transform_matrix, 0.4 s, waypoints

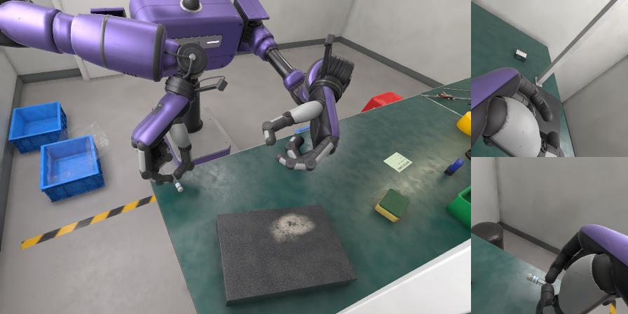R 872 -339 47, 38 5 -92, 14 -99 0, 0, tips 30 66 195, 32 96 197, 11 79 109, -18 76 97, -39 74 88. L 1006 -114 193, -9 -94 -33, -97 1 24, 11, tips 30 -56 196, 32 -109 198, 9 -76 130, -17 -70 116, -37 -68 105. Camera 1315 -426 590, -59 39 -71, 47 88 9
right matrix: 0.913 0.141 0.383 0.872 0.130 -0.990 0.054 -0.339 0.387 0.000 -0.922 0.047; gripper: 0.000; thumb: 0.030 0.066 0.195; index: 0.032 0.096 0.197; middle: 0.011 0.079 0.109; ring: -0.018 0.076 0.097; little: -0.039 0.074 0.088
left matrix: 0.225 -0.971 -0.088 1.006 -0.339 0.007 -0.941 -0.114 0.914 0.241 -0.327 0.193; gripper: 0.011; thumb: 0.030 -0.056 0.196; index: 0.032 -0.109 0.198; middle: 0.009 -0.076 0.130; ring: -0.017 -0.070 0.116; little: -0.037 -0.068 0.105

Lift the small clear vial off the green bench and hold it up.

right matrix: 0.817 0.393 0.422 0.898 0.346 -0.920 0.185 -0.331 0.461 -0.005 -0.887 0.074; thumb: 0.031 0.076 0.191; index: 0.034 0.086 0.192; middle: 0.011 0.079 0.110; little: -0.039 0.074 0.089
left matrix: 0.226 -0.971 -0.078 1.004 -0.337 -0.002 -0.942 -0.126 0.914 0.239 -0.327 0.190; index: 0.031 -0.109 0.198
